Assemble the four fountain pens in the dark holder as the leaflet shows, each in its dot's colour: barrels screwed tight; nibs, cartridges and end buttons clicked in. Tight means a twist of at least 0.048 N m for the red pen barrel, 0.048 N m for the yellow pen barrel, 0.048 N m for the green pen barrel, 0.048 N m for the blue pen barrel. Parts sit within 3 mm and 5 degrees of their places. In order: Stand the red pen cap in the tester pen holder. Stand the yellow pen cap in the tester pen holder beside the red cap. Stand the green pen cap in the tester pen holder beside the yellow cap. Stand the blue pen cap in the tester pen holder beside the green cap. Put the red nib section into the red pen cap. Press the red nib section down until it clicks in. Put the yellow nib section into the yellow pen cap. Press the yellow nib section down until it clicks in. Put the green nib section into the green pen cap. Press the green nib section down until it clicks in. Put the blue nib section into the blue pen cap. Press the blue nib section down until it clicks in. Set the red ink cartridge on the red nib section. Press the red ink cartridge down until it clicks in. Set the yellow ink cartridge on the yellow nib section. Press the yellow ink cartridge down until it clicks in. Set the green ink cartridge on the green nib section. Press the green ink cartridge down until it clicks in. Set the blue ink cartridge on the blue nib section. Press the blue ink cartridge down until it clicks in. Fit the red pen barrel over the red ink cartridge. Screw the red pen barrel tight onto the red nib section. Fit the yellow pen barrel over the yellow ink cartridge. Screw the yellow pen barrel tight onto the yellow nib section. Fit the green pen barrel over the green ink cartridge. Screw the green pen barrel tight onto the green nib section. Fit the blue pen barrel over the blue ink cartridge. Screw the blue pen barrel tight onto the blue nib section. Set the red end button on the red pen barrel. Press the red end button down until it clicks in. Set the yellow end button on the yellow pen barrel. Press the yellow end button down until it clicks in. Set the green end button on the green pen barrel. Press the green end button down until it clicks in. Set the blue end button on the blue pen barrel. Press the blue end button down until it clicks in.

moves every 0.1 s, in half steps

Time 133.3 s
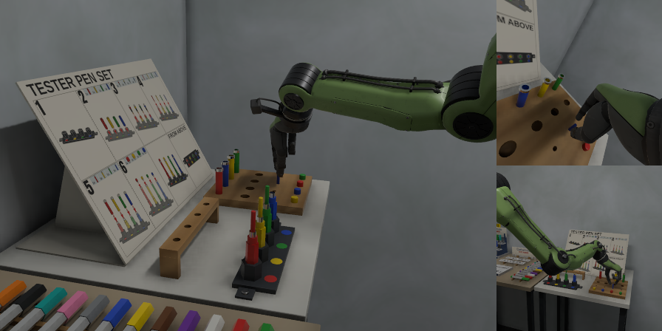C518 R522576482500600505490495599008t515530625i516562626m506543574r490540566e590527418

R501528499500492500500
R501516499
hold
hold
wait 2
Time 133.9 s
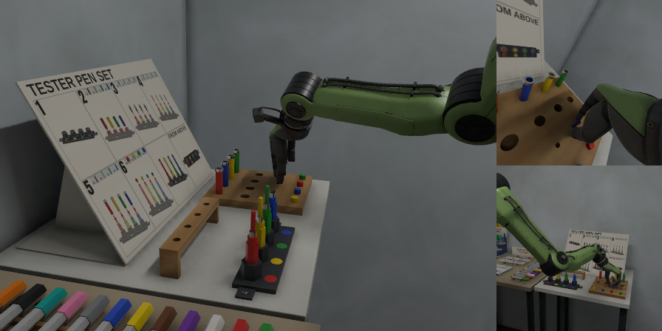C518 R522579482500600505487495599008t515530625i516562626m506543574r490540566e590528417

R500500500
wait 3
Rt500507500i500494500
hold
Rt501507500i501493500
Rt500506499i501493499
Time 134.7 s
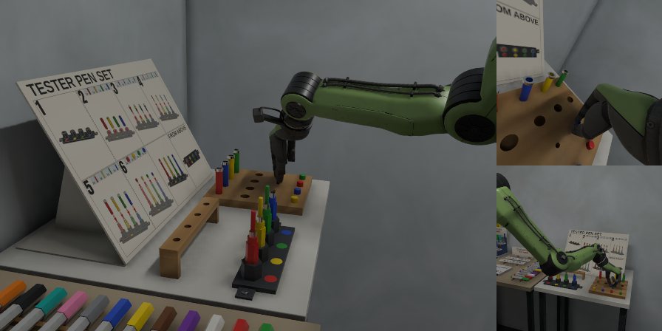C518 R522579482500600505487495599000t515536625i516557626m506543574r490540566e590528417

Rt500506499i501494499
Ri501495498
Rt501508497i501491497m500500497r500500498
Rr500500497
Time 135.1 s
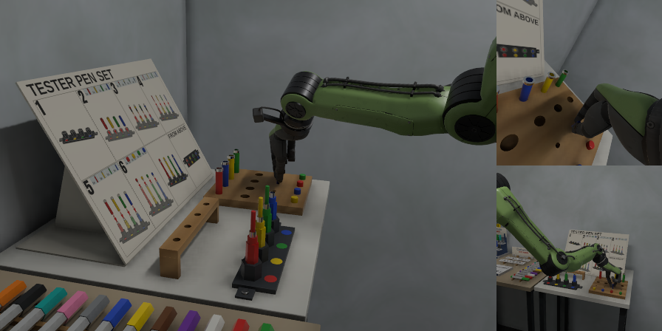C518 R522579482500600505487495599000t515538625i516555626m506543573r490540565e590528417

Rt501510497i501490497m500500497r500500497
Rm500500497r500500497
hold
Rm500500497r500500497
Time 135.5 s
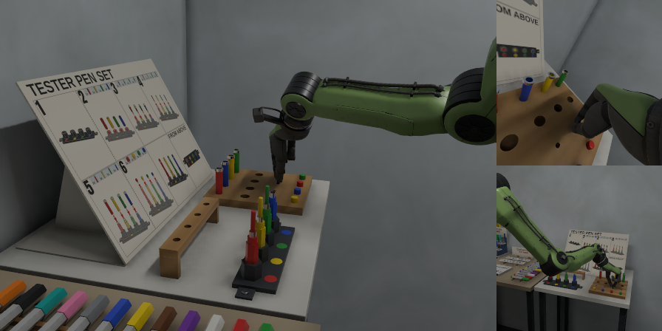C518 R522579482500600505487495599000t515538625i516555626m506544569r490540561e590528417

hold
R500496500500502500500t502509497m500500497r500501498
R500486500500504500500
R500472500500508500500
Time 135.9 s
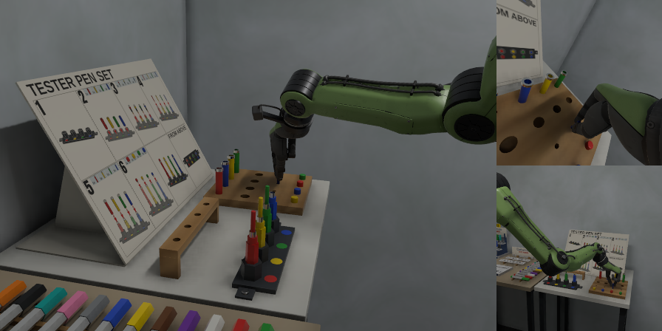C518 R522577482500600505489495599000t515538625i516555626m506544566r490541559e590528417

R500460497500510500500t501509497m500501498r500501499
R498450486500510500500
R496438463
R492438439500500500500
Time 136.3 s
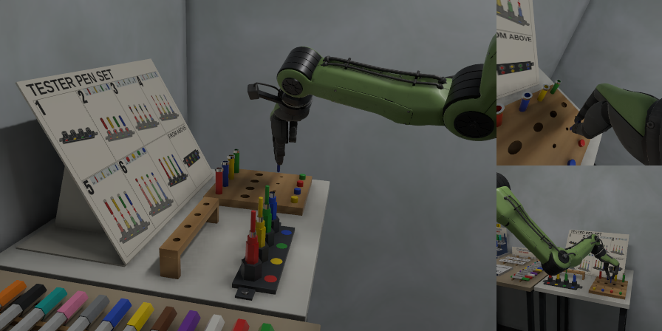C518 R522566477500600506495494600000t515538625i516555626m506545564r490542558e591526419

R492446418500490500500
R489458403499480499500
R489468398499472499500
R487476398499466499500
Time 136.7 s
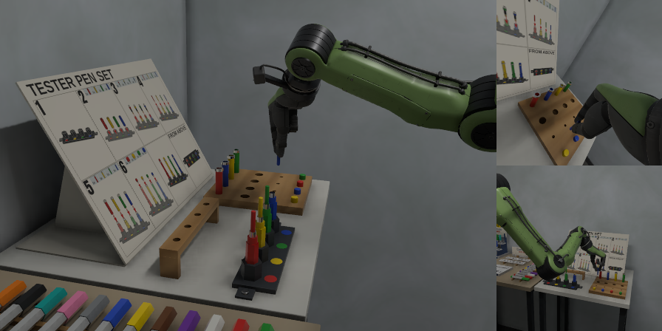C518 R520557458499600506480494598000t515538625i516554626m506545564r490542558e595530415

R486482400500464500500
R486486403500464500500
R488488408499464499500
R489490415499464499500
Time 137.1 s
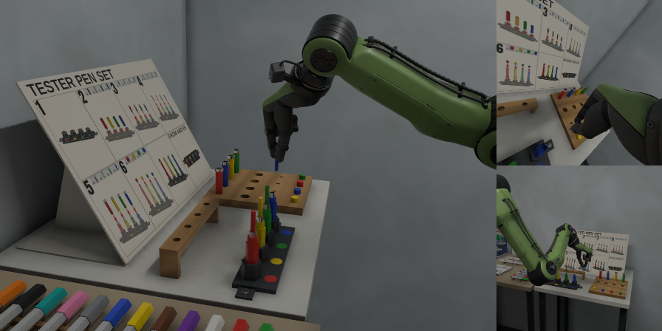C518 R518554440498600505456495590000t515538625i516554626m506545564r490542558e598535408

R488496423500468500500
R491504440500474500500
R494516462500482500500
R496520481500490500500
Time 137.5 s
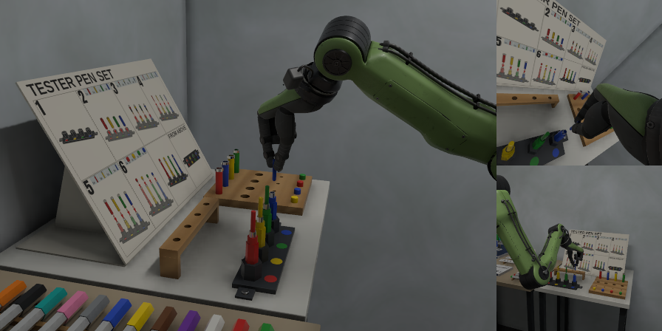C518 R517556429497600505441494581000t515538625i516554626m506545564r490542558e600539401

hold
hold
R499500499500500500500
hold
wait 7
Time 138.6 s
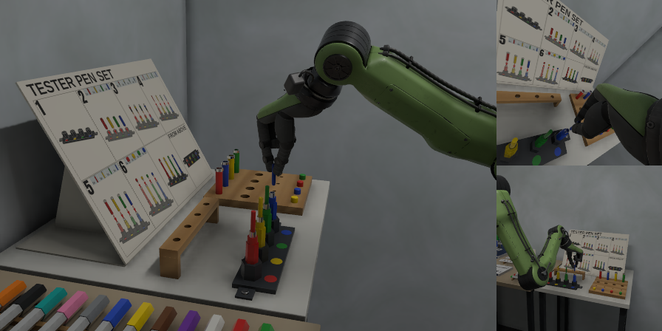C518 R516557429497600505441495580000t515538625i516554626m506545564r490542558e600539400

R497504500
R496506498500498500500
R496512498
R499514499500498500500
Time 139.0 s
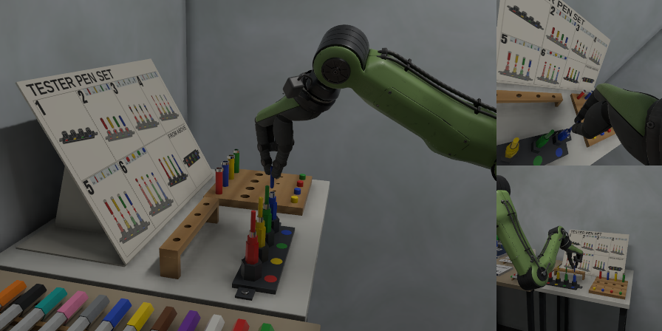C518 R516558429497600504440495580000t515538625i516554626m506545564r490542558e600539399

R500516500500498500500
R500516500500496500500
R501514501
R501512501
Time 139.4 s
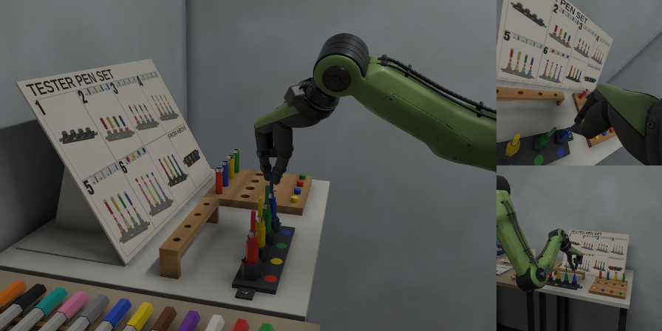C518 R516561429497600505438494578000t515538624i516555626m506545564r490542558e602540398

R503512503
hold
hold
Rt503508498r500501499
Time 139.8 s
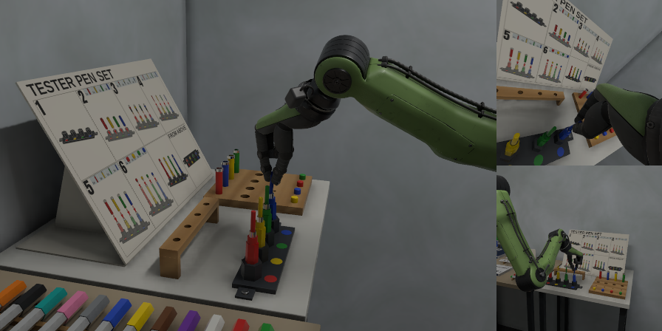C518 R516561429496600505438494578000t514539624i516555626m506545564r490542558e602540398

R501506501
R500486500500502500500t503507498i502491497
R500466500500504500500t502506499i501494498m500500502r500499501
R500470500500504500500r500499502
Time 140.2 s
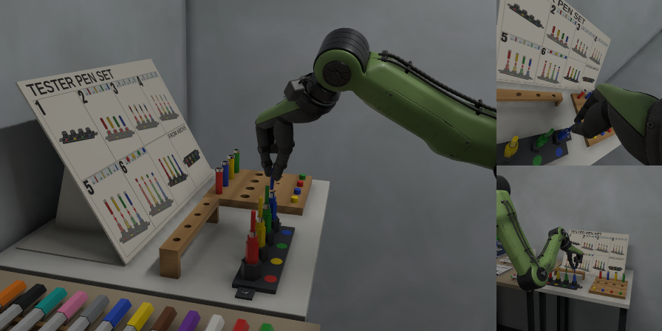C518 R516558429497600505440494580000t515537625i516555626m506545565r490542558e601539399

Rm500499503
Rt501507498r500500502
hold
hold
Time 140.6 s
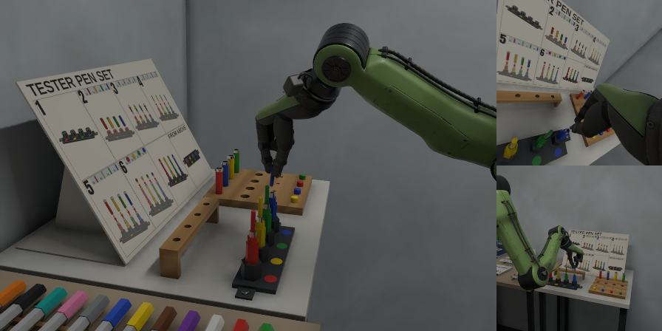C518 R516557429497600505440495580000t515538625i516555626m506544567r490542560e600539399

hold
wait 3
R500502500497502494500
R499504499496502490500
R497508500
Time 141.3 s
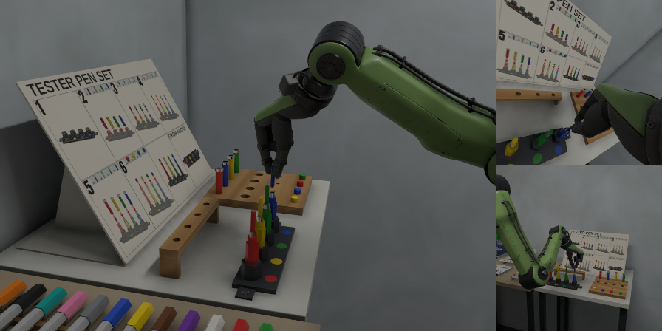C518 R516558429501600503441499580000t515538625i516555626m506544567r490542560e598539399

R499512499
R500514500500498500500
R501514499
R500514500500498500500
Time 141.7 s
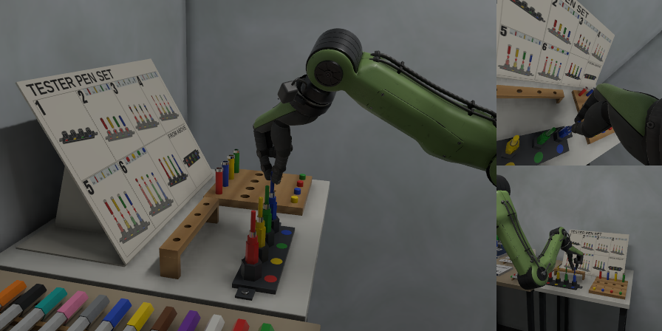C518 R516561429501600502440499580000t515538625i516555626m506544567r490542560e598540398

R500512500500498500500
R500508500
hold
hold
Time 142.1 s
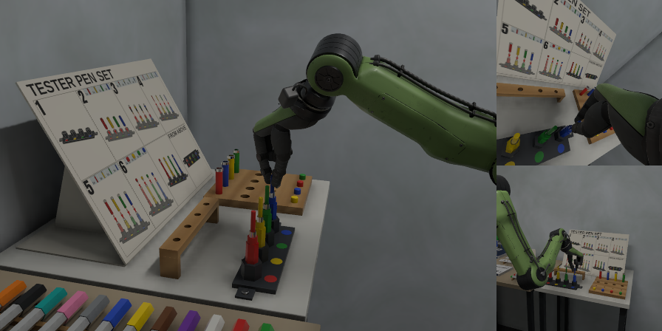C518 R516562429501600503439499579000t515538625i516555626m506544567r490542560e599540398

Rt500503499i500496499
R500500500t501500500i500499500
R499498499t500499500i500501500
R500494500501498501500t500497500i500503500
R501484499507492507500t500496500i500504500
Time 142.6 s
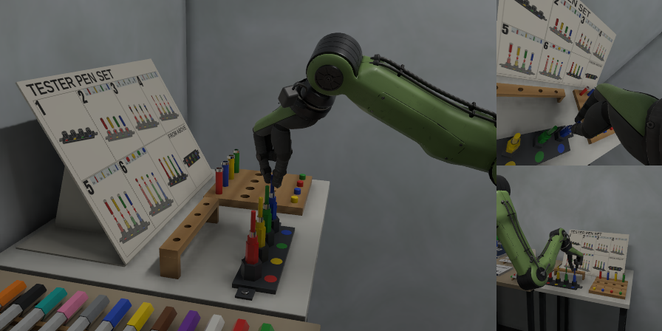C518 R516561429501600503439498579000t515536625i516557626m506544567r490542560e599540398

R504474499515484513500t500493499i499507499m500500502r500499502
R512474492518480519500t500493499i499507499m500499503r500499504
R519484485516478520500t500496499m500500505r500499504
R520498484514476517500m500499503r500499503
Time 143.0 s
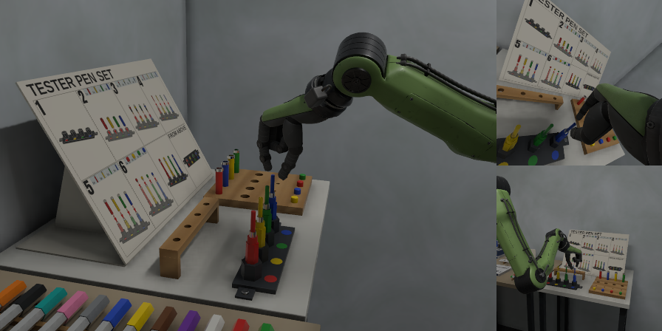C518 R517557428489599513430483570009t515529624i515564625m506543571r490541564e610538400

R516508488511478515500m500500502r500500502
R509512492507484510500m500500502
R503514497r500500501
R500514500i500499500
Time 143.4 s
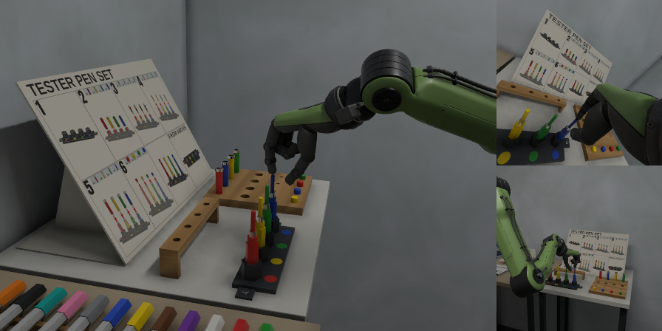C518 R519559426480597516424474560010t515529624i515565625m507543574r490540565e621534401

R500514500500498500500i500499500
R506520500
R508528503499498499500
R508536506500498497500
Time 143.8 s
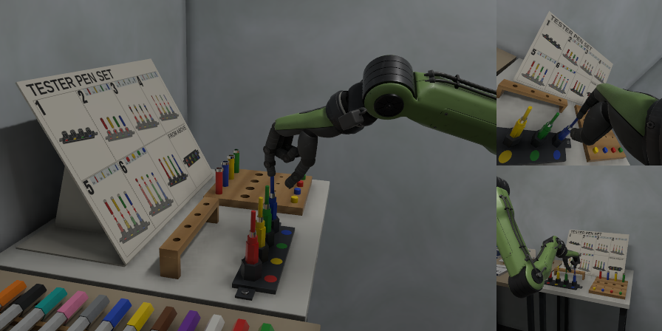C518 R520560426478596517424472558011t515529624i515567626m507543574r490540566e622534402

R508542506499498496500i500497500
R507540504i501494499
R508538503i501490499
Ri502487499
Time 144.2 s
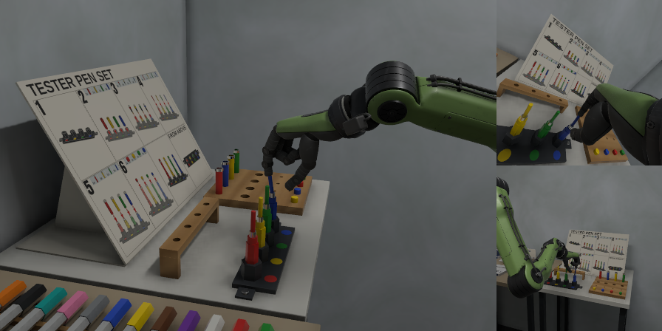C518 R519561427476596517423470556014t515529624i514573626m507543574r490540566e623533402

Ri502486499
Ri502484498
Ri503482497
Ri503482497
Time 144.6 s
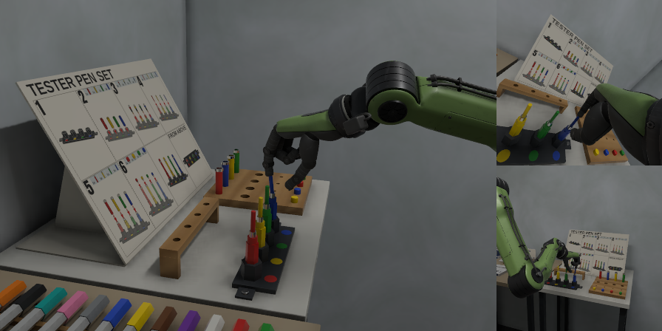C518 R519561427475595517423470556013t515529624i514570626m507543574r490540566e624533402

Ri503483497
Ri503483497
Ri502483497
hold
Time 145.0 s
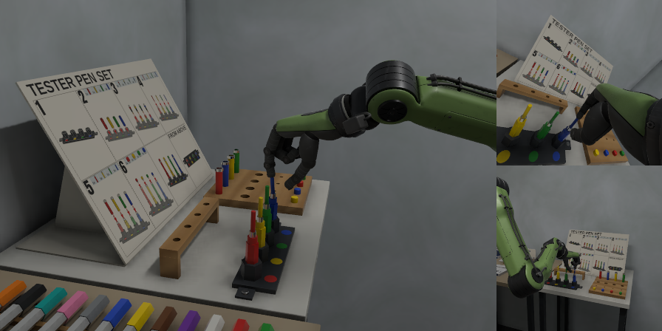C518 R519560427475595517423470556010t515529624i515564625m507543574r490540566e624533402

hold
R511544503496502490500
R511546503i501493498
Ri501494499
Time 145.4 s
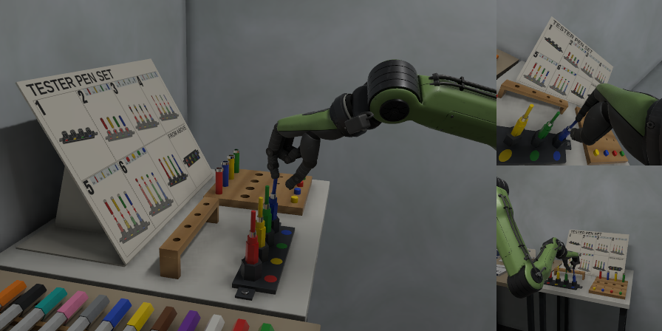C518 R520560426475595517423470556007t515529624i516559624m507543574r490540566e624533402

Ri501495499
Ri501495499
hold
Ri501495500
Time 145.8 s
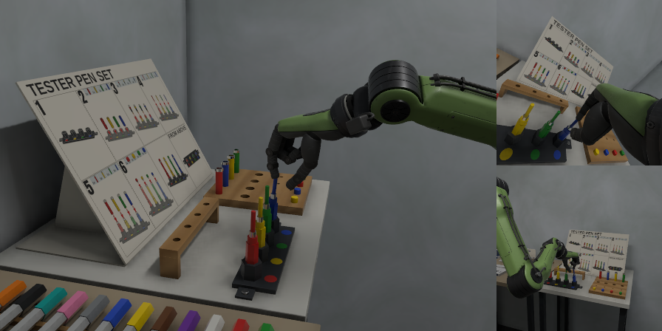C518 R520560426475595517423470556008t515529624i516560624m507543574r490540566e624533402

Ri500497501
R508540506t500497500i500501501
R508520506495510488500i500502501
R505496509493516487500i500502501
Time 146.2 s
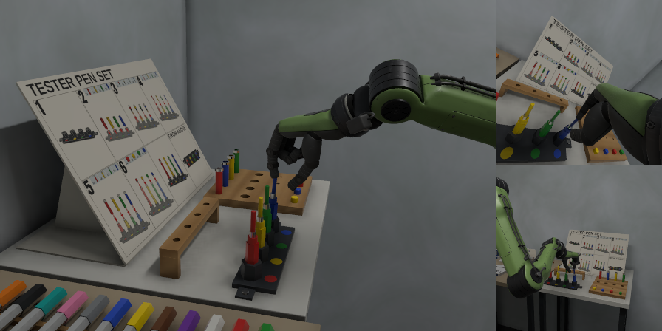C518 R521560426477596517423471557012t515527624i515564625m507543574r490540566e624533402

R500480508493520490500i500501500
R493468510495518494500i500501500
R478472523495520494500i500503500
R462484547495524494500
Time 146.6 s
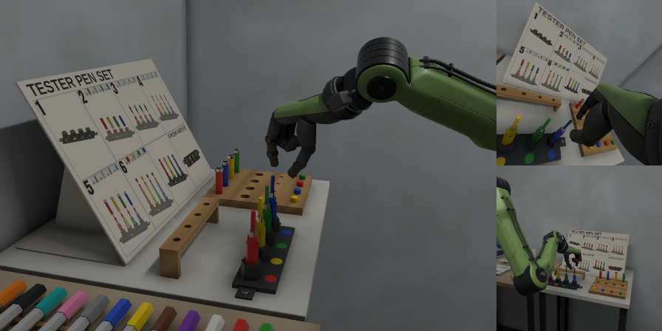C518 R519555429484597516430478568013t515526624i516565625m507543574r490540566e616535403

R442498573493526493500
R430506590492526491500
R427508595490524493500
R429510594492522494500
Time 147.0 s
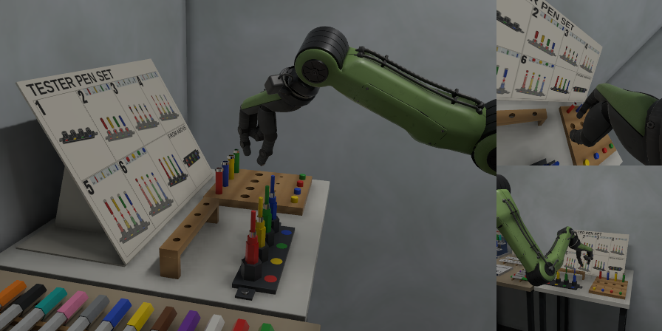C518 R506556445492599512443486581014t515526624i516567626m507543574r490540566e594536406

R432516594492518494500
R435524591492514494500
R449536575493508496500
R464546555494504497500
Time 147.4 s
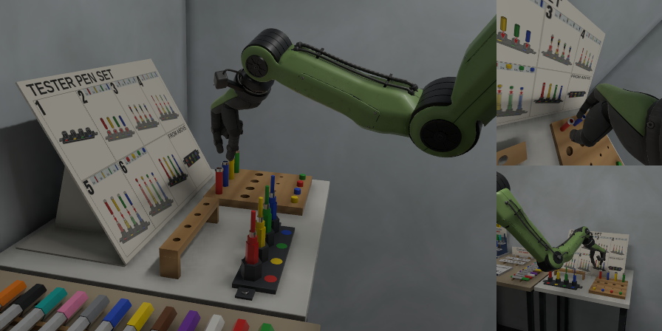C518 R493561462497600505451494587014t515526624i516567626m507543574r490540566e574530410

R485550531496502498500
R497548511497500500500
R503542503499498499500
R503530500
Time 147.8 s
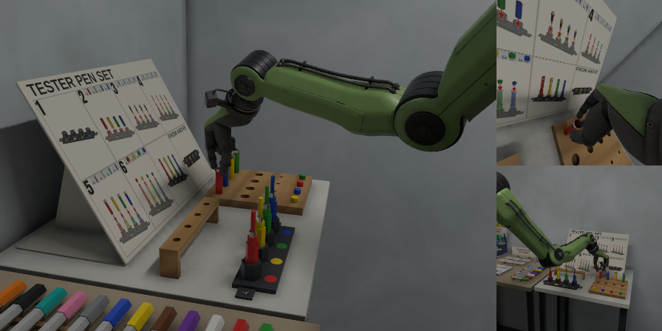C518 R491571465499600502451497587014t515526624i516567626m507543574r490540566e570529409

R501516501
hold
hold
hold
hold
